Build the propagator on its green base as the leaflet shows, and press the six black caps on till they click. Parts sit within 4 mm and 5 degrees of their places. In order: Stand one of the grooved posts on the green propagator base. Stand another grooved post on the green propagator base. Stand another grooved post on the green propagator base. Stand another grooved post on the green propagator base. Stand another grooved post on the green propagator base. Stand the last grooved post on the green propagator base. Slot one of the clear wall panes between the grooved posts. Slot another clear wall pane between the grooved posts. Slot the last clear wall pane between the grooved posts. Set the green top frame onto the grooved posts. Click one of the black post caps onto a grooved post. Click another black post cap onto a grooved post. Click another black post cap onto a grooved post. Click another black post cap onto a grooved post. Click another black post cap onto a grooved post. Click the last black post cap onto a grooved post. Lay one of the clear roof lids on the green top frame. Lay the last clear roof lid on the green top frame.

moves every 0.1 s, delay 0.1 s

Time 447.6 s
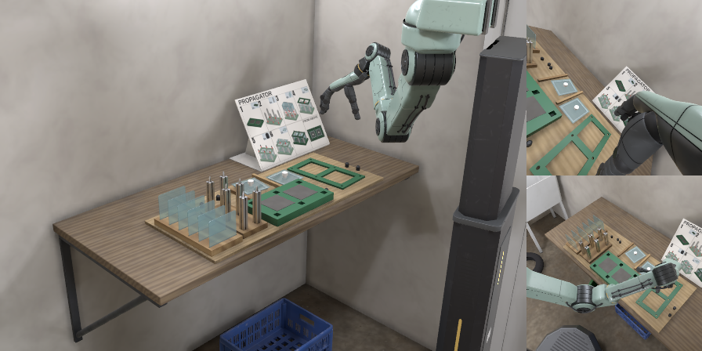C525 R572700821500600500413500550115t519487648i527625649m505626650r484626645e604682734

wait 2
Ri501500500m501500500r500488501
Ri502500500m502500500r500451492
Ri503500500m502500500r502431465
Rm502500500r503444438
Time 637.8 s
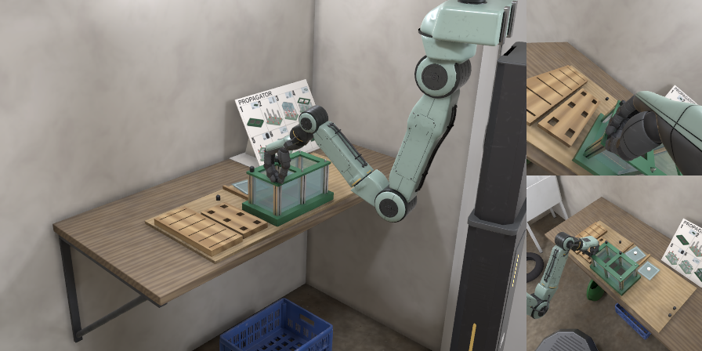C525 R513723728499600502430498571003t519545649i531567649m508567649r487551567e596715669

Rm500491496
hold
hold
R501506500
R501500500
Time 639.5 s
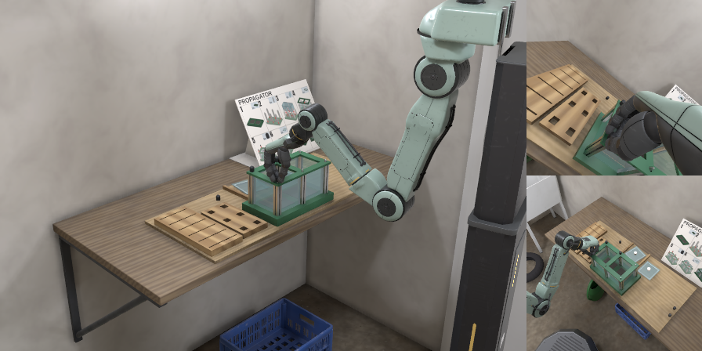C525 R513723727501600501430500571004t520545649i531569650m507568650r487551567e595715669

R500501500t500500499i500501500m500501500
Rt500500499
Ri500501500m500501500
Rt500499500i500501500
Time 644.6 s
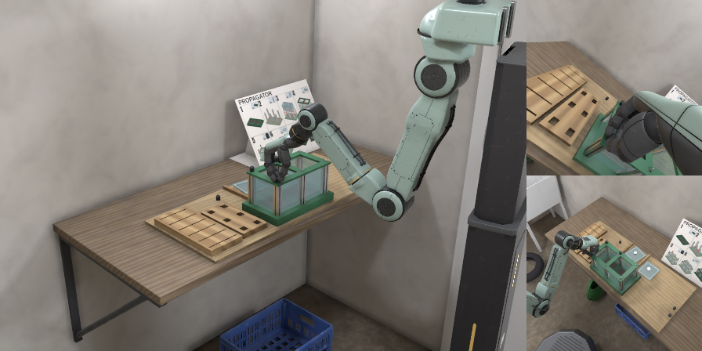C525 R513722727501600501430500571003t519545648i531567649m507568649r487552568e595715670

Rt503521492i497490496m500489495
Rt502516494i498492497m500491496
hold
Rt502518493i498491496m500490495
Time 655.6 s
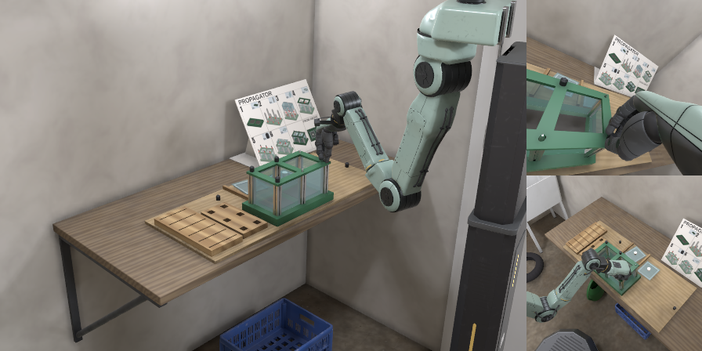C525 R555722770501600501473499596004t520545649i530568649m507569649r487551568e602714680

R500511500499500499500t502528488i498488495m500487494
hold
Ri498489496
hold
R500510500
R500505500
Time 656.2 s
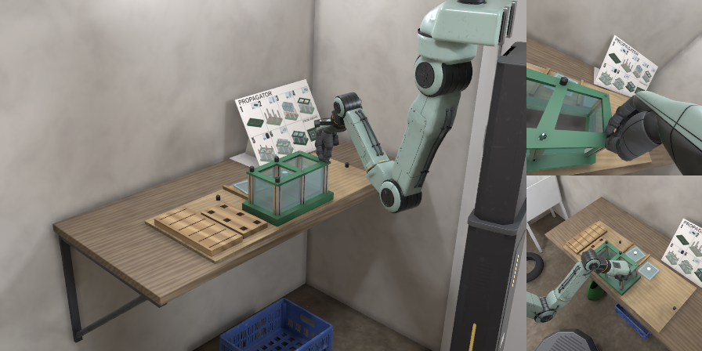C525 R555723770501600501473499596003t521546648i531568649m508569649r487551568e602714680

R500500500
R500498501
R500496500
R500496499t501521492i498492497m499489495r500501499
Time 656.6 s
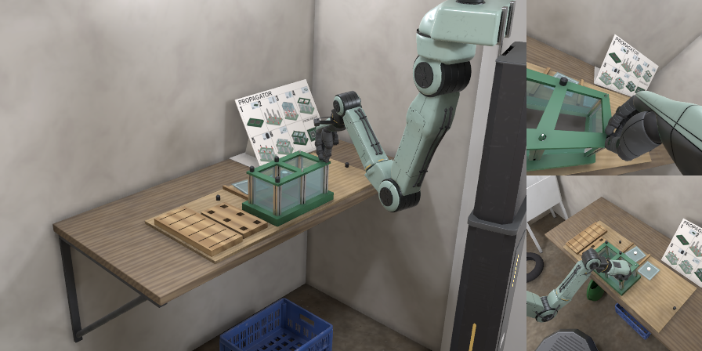C525 R555722770501600500473500596003t521546648i531568649m508570650r487551568e601714680

Rt501519493
R500498500
Rm500490496
Rt501522492i497491497m500489495
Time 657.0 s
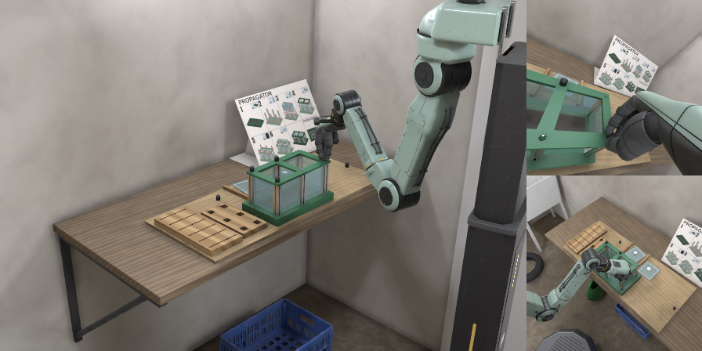C525 R555721770501600500473500596004t521546648i531568649m507570650r487552567e601714681

R500500500t501515495i498494498m500492497
R500502500t500505499i500498500m500497499
R500504500t500500499i501500500m499500500
Rt500500499
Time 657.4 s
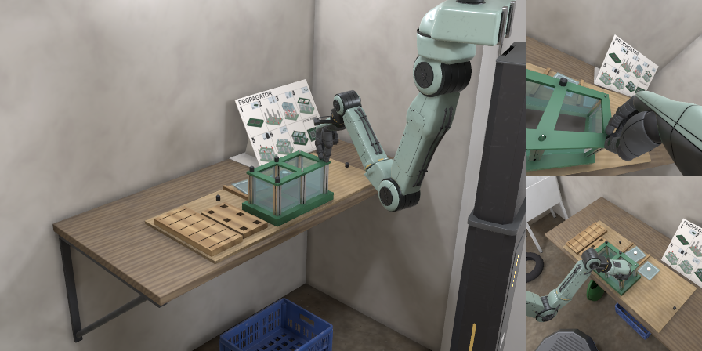C525 R555722770501600500473500596006t521544649i532569650m507570650r487552567e601714680

Rt500500499i500501499m500501499
R500501499t500500499m500502500
Rt500498500i500504500m500504500
Rt500492500i500508500m501508500r500498504
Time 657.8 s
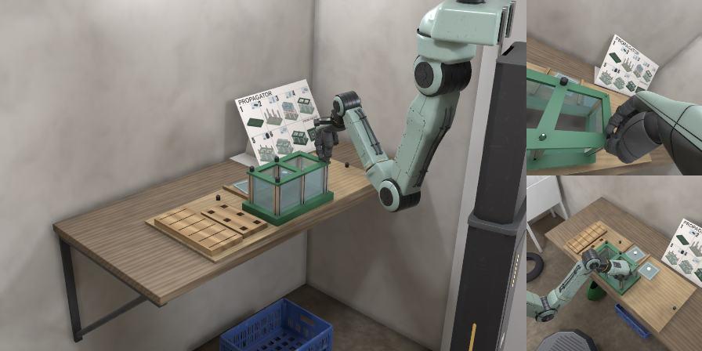C525 R555722770501600500473500596010t521543648i532570649m507573650r487552567e601714680

Rt499492501i499509501m501507500r500497507
Ri499504500m501503500r500497508
R500497500i499500500m500499500r500499507
R500492500i500499500r500500505
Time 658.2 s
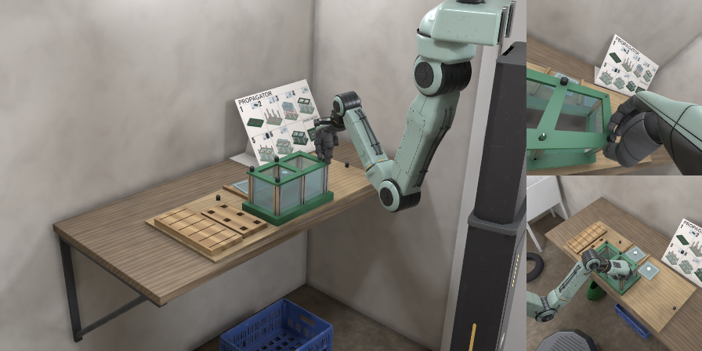C525 R555722770501600500473500596024t520535649i531577649m508578650r487549576e601714680

R501485503m500499500r500500503
R503479507r500500502
R507485517500499500500
R512500530500498500500
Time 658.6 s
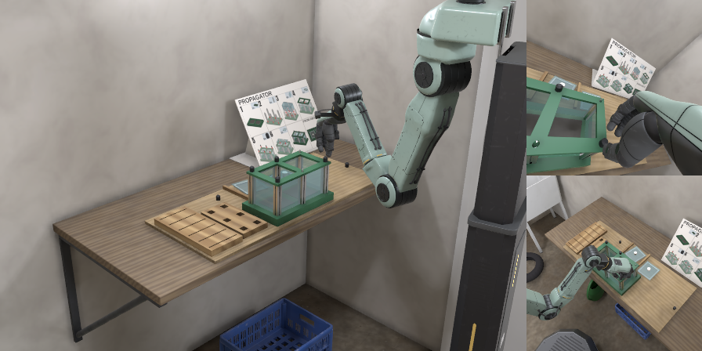C525 R556715773501600501473500596024t520534649i531577650m508577650r487549579e599712686

R516512540500497500500
R518518543500497500500
R518520544500497501500
R518520544501498501500
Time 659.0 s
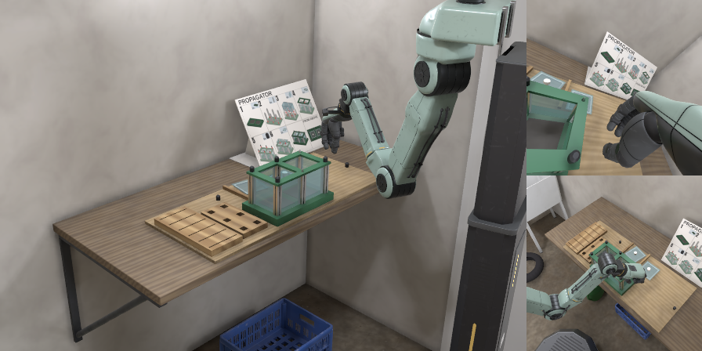C525 R564722792501600499468501595023t520535649i531577650m508577650r487549580e601709696

R518520544501498500500
R518521544501497500500
R518521544
R518521544502498501500
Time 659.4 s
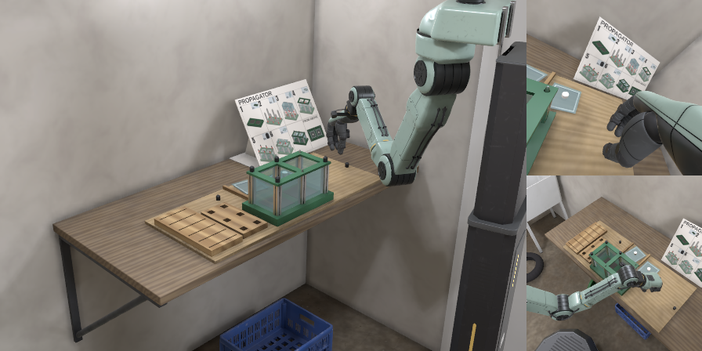C525 R571731811501600499465501594023t520535649i531577650m508577650r487549580e604703707

R517520543502497501500
R517519541501497500500
R516518539501498500500
R514517536502498500500
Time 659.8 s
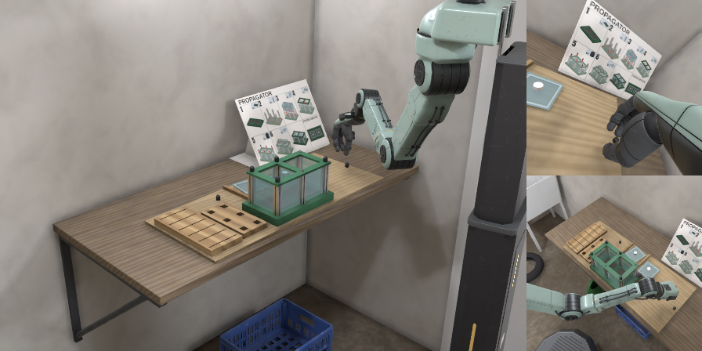C525 R579740830500600498461501592023t520535649i531577650m508577650r487549580e607694720

R513517531502498500500
R510518525
R508519519501499500500
R505519512
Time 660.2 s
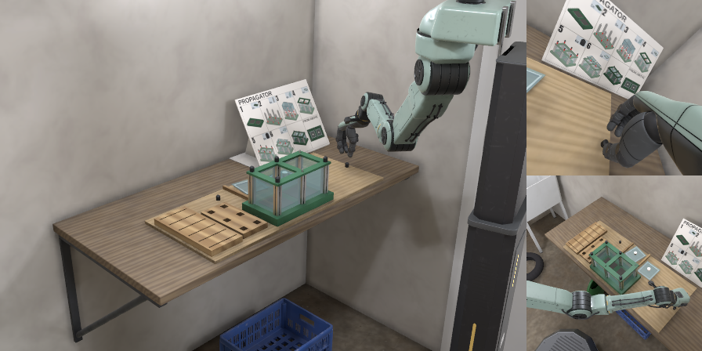C525 R583746840500600499459501591023t520535649i531577650m508577650r487549580e608687729

R502517506502499500500
R500512502
R500507500
R500503500
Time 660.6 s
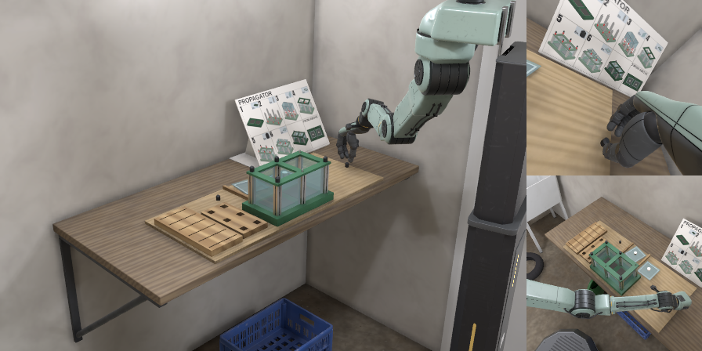C525 R584753843500600500457500590023t520535649i531577650m508577650r487549580e609682733

hold
hold
R500502499
R500505498
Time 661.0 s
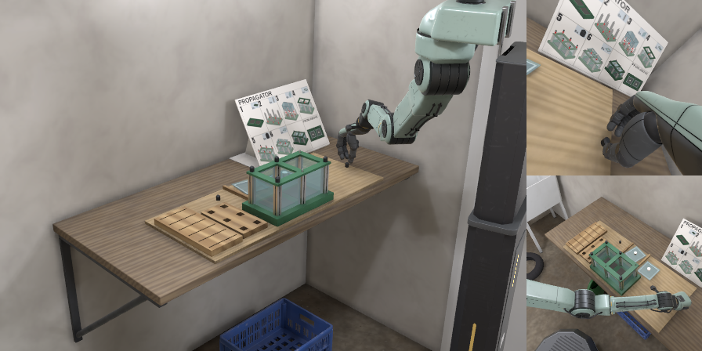C525 R584754843500600500457500590023t520535649i531577650m508577650r487549580e609683733

R500506498499500501500
R500505499
R500507500500500500500
R500508500t500503500i500499500m500498500
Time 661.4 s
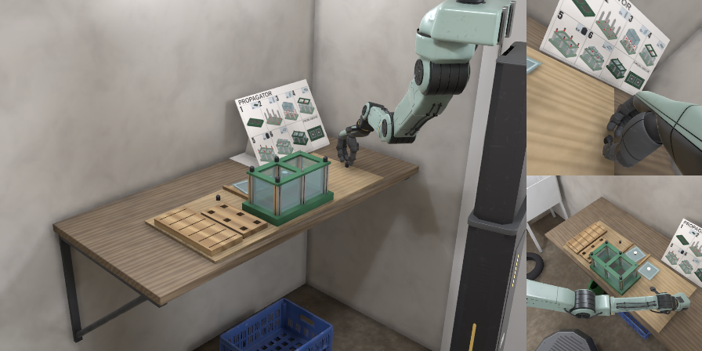C525 R584757842500600500457500590023t520535649i531577650m508577650r487549580e609682733

R500506500t500506500i500496500m500495500
R500504500t500506500m500495500
Rt500506500i500496500m500495500
Rt500505500i500496500m500495500
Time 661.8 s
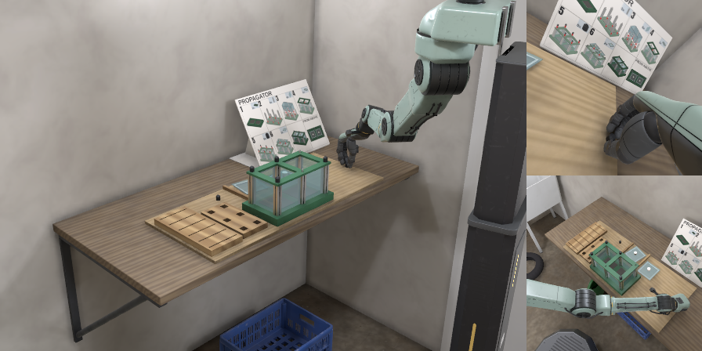C525 R584759842500600500457500590012t520541649i531573650m508572650r487549580e609681734

Rt500505500i500496500m500495500
Rt500500499i500495500m500500499
Ri500495500m500501499
Rt500507498i499499499m500497499
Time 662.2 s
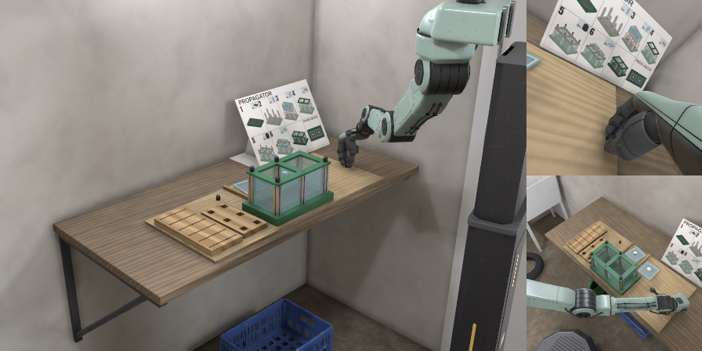C525 R584759842500600500457500590009t520541649i531568650m508570650r487549580e609681734

Rt501512498i499499499m500494499r500500497
Rt501509498i499501499m500496499
Ri499498499r500500496
Rt500508498i499496499m500495498r500500497
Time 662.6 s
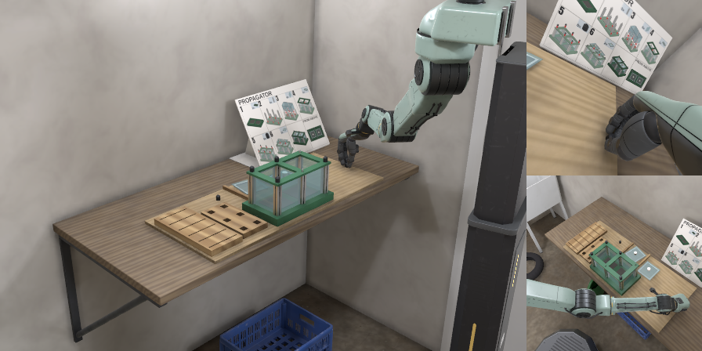C525 R584759842500600500457500590007t520544649i531571650m508570650r487549576e609681734

R500499500r500500497
R500494500r500500497
R499487499r500501497
R498478496r500501497
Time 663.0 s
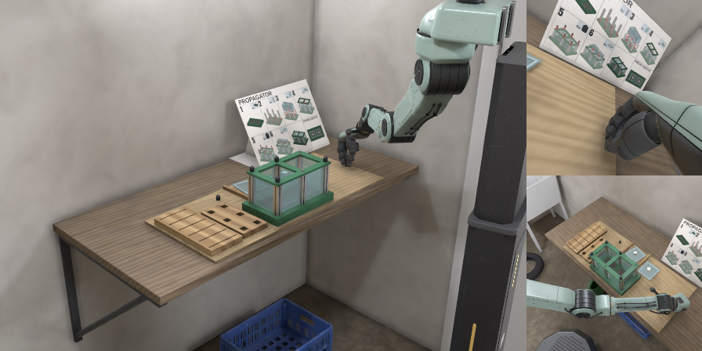C525 R584756842500600500457500591007t520544649i530570650m509570650r487549572e609682733

R496471493t500509497r500501497
R492471485r500501497
R488474477500499500500t500510497m499494497
R485477472t500511497i499495498m499493497r500501498
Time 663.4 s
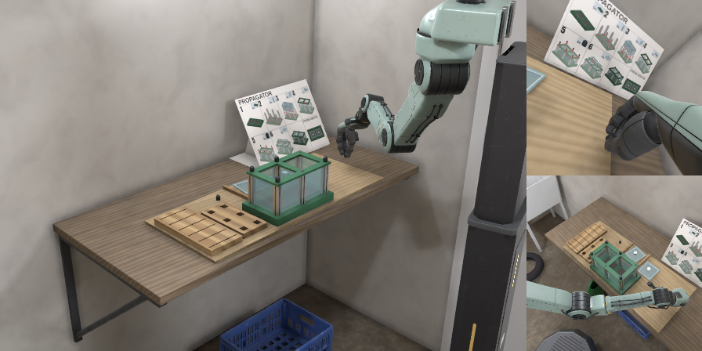C525 R581744836499600501457499590006t520544649i531570650m508569650r487551568e608690725

R482479467499499500500
R479482462
R477482458499498500500
R476481456
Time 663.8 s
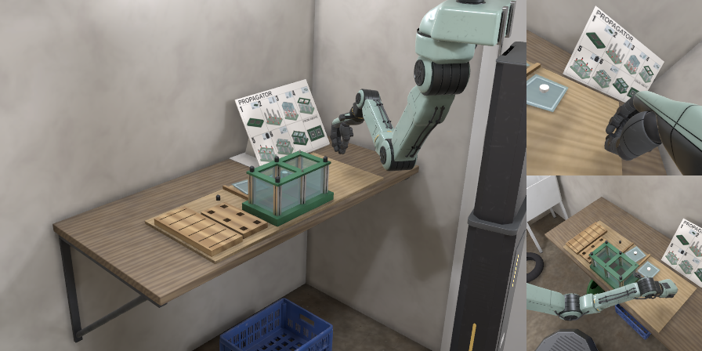C525 R572735820499600501456499590006t520544649i530570650m508569650r487551567e605700713

R475480454
R475480454498498500500
R475480455
R475480456
